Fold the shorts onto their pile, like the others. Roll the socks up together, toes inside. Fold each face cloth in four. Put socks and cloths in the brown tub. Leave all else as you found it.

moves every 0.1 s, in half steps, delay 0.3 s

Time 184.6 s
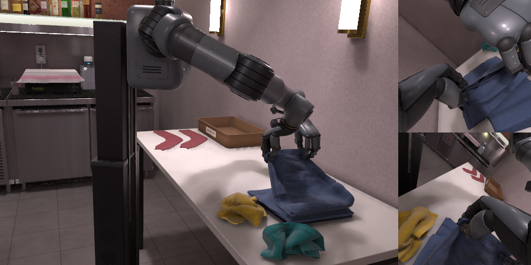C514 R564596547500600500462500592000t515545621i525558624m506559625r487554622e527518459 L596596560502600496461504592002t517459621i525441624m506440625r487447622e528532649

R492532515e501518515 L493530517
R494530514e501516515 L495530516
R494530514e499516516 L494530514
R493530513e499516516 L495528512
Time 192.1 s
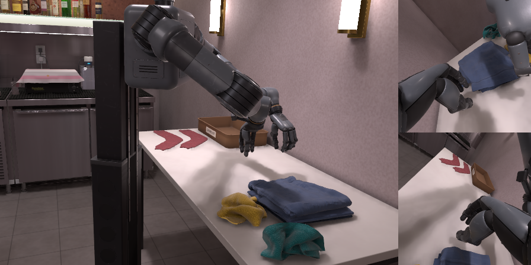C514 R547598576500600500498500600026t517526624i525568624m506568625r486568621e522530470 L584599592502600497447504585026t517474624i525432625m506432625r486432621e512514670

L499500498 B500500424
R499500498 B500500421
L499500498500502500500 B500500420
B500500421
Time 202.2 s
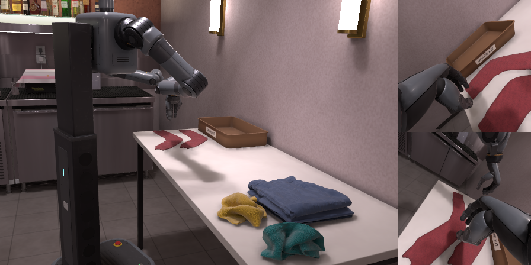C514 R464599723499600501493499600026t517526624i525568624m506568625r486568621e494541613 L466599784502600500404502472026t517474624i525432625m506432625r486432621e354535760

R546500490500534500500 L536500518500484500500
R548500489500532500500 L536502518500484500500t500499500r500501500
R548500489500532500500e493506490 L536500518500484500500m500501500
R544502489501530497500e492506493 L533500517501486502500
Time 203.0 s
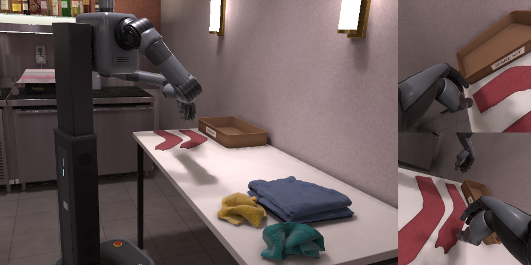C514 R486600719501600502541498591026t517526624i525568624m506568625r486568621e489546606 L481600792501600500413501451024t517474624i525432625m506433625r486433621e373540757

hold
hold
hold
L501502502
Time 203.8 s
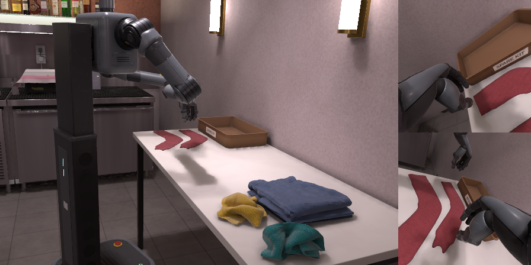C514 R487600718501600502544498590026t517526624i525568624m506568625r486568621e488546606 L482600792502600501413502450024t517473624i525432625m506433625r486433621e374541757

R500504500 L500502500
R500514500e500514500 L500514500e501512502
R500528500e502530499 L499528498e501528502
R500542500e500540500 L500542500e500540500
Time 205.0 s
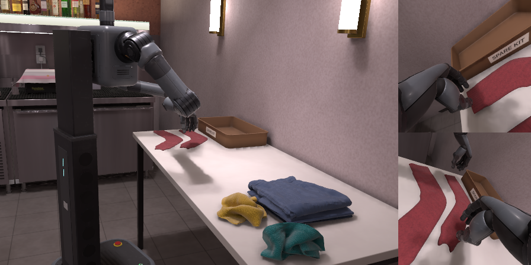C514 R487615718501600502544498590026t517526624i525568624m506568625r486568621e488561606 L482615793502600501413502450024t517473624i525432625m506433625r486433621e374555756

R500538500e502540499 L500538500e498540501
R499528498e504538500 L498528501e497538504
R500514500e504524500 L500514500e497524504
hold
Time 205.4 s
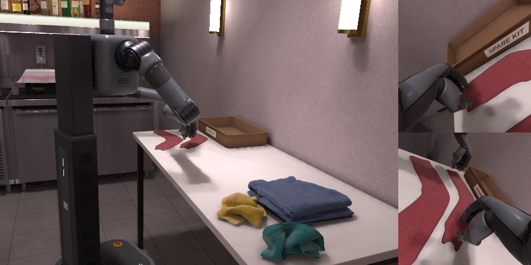C514 R487625719501600502544498590026t517526624i525568624m506568625r486568621e488570606 L482625792502600501413502450024t517473624i525432625m506433625r486433621e374564756

hold
hold
hold
R499510498 L503508501
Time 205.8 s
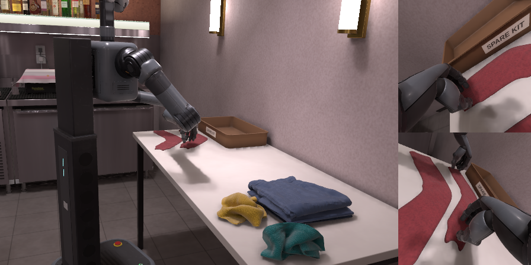C514 R487628719501600502544498590026t517526624i525568624m506568625r486568621e488575606 L482629793502600501413502450024t517473624i525432625m506433625r486433621e374569757

R500518500 L505516502
R500522500 L507520501
R500520500 L505518502
L505510502
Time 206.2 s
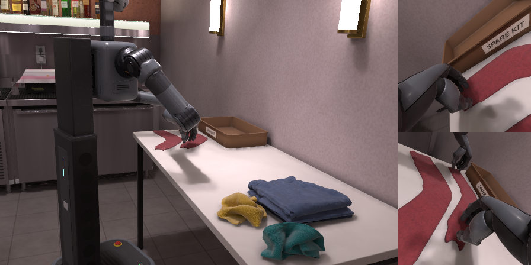C514 R487629718501600502544498590026t517526624i525568624m506568625r486568621e488575606 L482629793502600501413502450024t517473624i525432625m506433625r486433621e374569757

L501502502500498500500
R500500500
L500500500500500500500
R500500500498500501500
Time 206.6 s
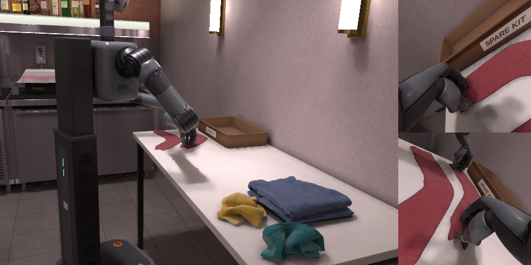C514 R487633718501600502544498590026t517526624i525568624m506568625r486568621e487576606 L484633793501600501413502450024t517473624i525432625m506433625r486433621e376570756

hold
hold
hold
R500502500 L499502498
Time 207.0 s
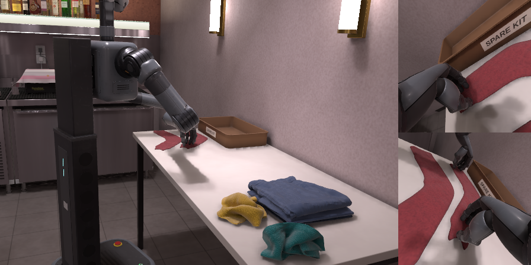C514 R487633718501600501544498590026t517526624i525568624m506568625r486568621e487576606 L484633793501600501414502450024t517473624i525432625m506433625r486433621e376570756

R500504500 L500504500
R500506500 L500506500
R500508500 L500504500
R500508500 L498506501
R500506500 L500506500
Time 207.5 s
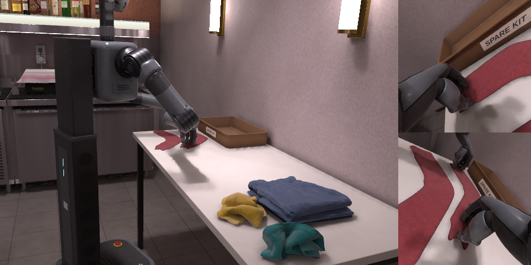C514 R487633718501600501544499590026t517526624i525568624m506568625r486568621e487576606 L484633793501600501414502450024t517473624i525432625m506433625r486433621e377570755

R499506498 L499506498
R499506498 L500504500
Rm500501500 L500506500
R500506500 Li500501500
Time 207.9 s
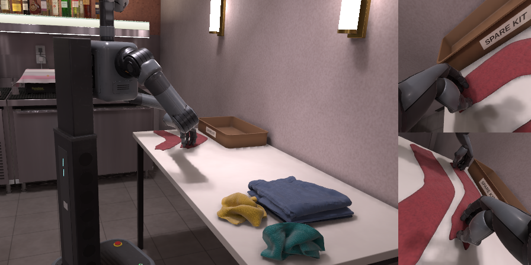C514 R487635719501600501544499590025t517526624i525568624m506567625r486568621e487576607 L484635793501600501414502450024t517473624i525432625m506433625r486433621e377571755

Rt500499500 L500506500
R500508500i500501501
hold
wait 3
R499506498502500499500 L500508500
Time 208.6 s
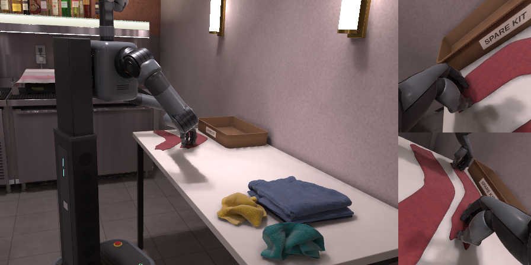C514 R487635719501600501544498590026t517526624i525567625m506568624r486568621e486577607 L484635793502600501414502450024t517473624i525433625m506433625r486433621e377571755

R499506498504500498500i500502500
R499506498505500497500t500499500
R500508500 L500506500t500500499
R500508500503500501500
Ri500499500
L500508500
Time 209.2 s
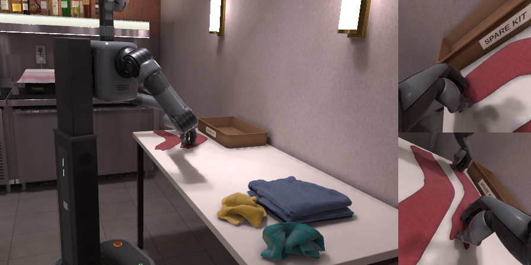C514 R487635718502600504544495590026t516526624i525568625m506568624r486568621e486577605 L484635793502600501414502450024t517474624i525433625m506433624r486433621e377571755

R502506499
Lt500500501i500499500
Rt501499500
Lm500499501
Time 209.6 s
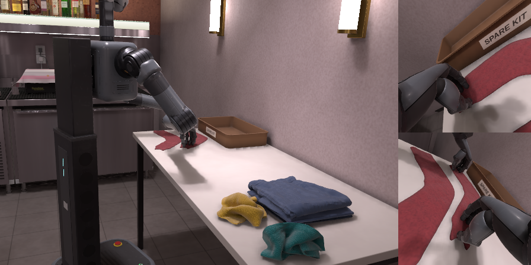C514 R487634718502600505543494590026t516526623i525568625m506568625r486568621e485577605 L484635793502600501414502450024t517474623i525434624m506433624r486433621e377571755

hold
R500506500t501502500i500498500m500498500r500498500 Lt500499500i500501500m500501500r500502500
Rt501507499i500495499r501494500 Lt501494499i500502500r501506500
Rt501515496i499490497m500496498 Lt501487497i500506499m500504499
R500508500t502521494i499487496m500494498r500495500 L500506500t502483495i499508498m500505498
Rt502519494i499489497m500494498r500497500 Lt501484495i499509497m500505498r500502500
Ri499492498m500495499r500497500 L497506499t501489496i499507498m500504499r500502500
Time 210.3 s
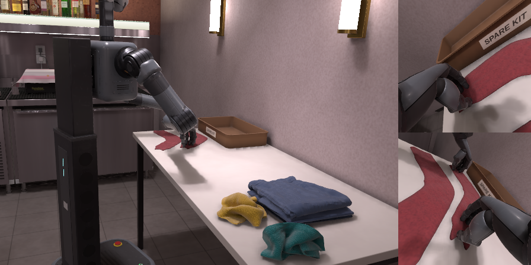C514 R487635718502600505543494590024t517527623i525566625m506567625r486566621e485577605 L484635793502600501414502450022t517472624i525434624m506434625r486435621e377571755

Rt501507498r500497500 Lt500495499i500504499
R500504500t501503499i500496499m500498500r500497500 Lt500499500i500502500r500502500
R500506500t500499501i500497500m500499501r500497500 L500506500t500502501i500501500r500502500
Rt500497501i500499500m500500501r500497500 Lt499504502i500500501m500500501r500502500
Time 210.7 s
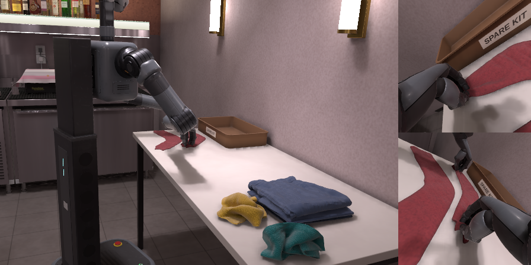C514 R487635719502600505544494590000t518542619i525558623m506561622r486561621e485577605 L484635793502600501414502450000t518456619i525441622m506439623r486439621e377571755

Rt500496502 Lt499506502i500499501
R502508499t500496502i500501501m500500501r500498500 Lt499506502i500498501r500502500
Rt500496502m500501501 L498508501
Rt499495502i500502501r500501500 Lt500504501m500499501r500499500
Rt499494502i500504501m500502501r500504500 Lt500504502i500498502m500500501r500496500
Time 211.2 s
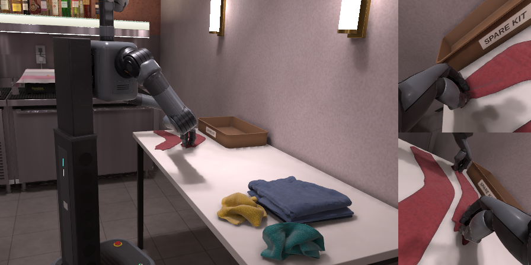C514 R487635719502600506544494590003t518539621i524557623m506560623r487557621e485577605 L484635793502600501414502450003t517461621i525442623m506440623r486442621e377571755

R500508500t499493502i500505501m500501501r500505500 Lt500499500i500499500r500500499
Rt499492502 Lt501492498i500502500m500501500r500502500
R502508499t499492502i500504501m500501501 L500508500t501487496i500505498m500503499
Rt499496502i500500501m500499501r500499500 Lt501488496m500503499r500502500
R501508497t500504499i500497499m500499499r500495500 Lt501486494i499508497m500505498
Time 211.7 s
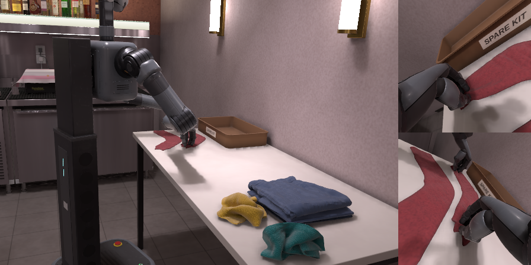C514 R487635719502600506544494590005t517538622i525559624m506560624r486559621e485577605 L484635793502600501414502450006t517464623i525442624m506440624r486441621e377571755

Rt501514495i499491497m500496498 Lt501488495r500501500
R501508497t502520492i499488495m500494497r500495500 Lt501489496i499507498m500504499
R502504499t502518492i499489496m500494498 Lt502486494i499509497
R502504499t504523489i499486494m500493498 Lt503479490i499513495m500506497r500501500
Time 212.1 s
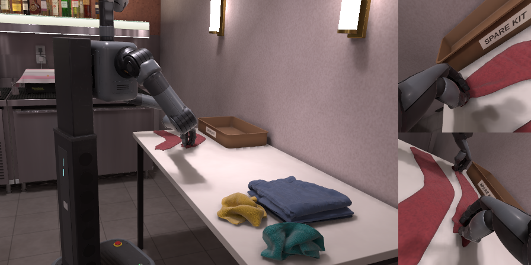C514 R487635719502600506543494590007t517537623i525560625m506560624r486559621e485577605 L484635793502600501414502450000t518457621i524443623m506442623r487444621e377571755

R502506499i499485494 Lm500507497
Lt503481491i499512495r500501500
R502508499t504520491i499486495r500499500 Lt502482492m500506498
Rt503517492i499487495 Lt502483493i499511496r500501500
Rt504519491i499486495m500493498r500498500 Lt503480491i499513495m500507498
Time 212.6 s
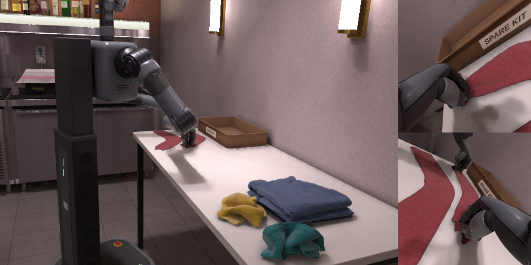C514 R487635719502600506543494590000t516544620i524557623m506557623r487555621e485577605 L484635793502600501414502450000t518456621i524443623m506443623r487445621e377571755

R502508499t505524488i499483493m500492497 Lt503476488i499516494m500508497
Rt505525487m500491496 Lt504475487i499517493m500509496r500501500
Ri499483492r500499500 Li499518493
Rm500491496 Lt504474486m500509496r500501500
hold
Lr500501500
Li499518492m500509496
hold
R502506499 L498506501t504473486
R499496498 L498498501
R499486498496500500500 L497486499
R497476499i499482492 L497476499r500501500
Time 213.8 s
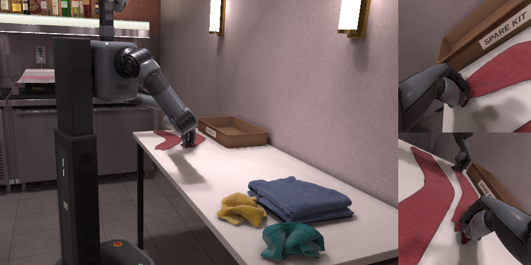C514 R487635719502600506543494590000t516544621i524556624m506557624r487552621e485577605 L484635793502600501414502450000t517456621i524443624m506444624r487448621e377571755

R497472499496500502500 L496472500i498519492m500509496
R497472499t505526486 L495472498
R498472501496500500500 L496474497
R498474501r500499500 L497476499
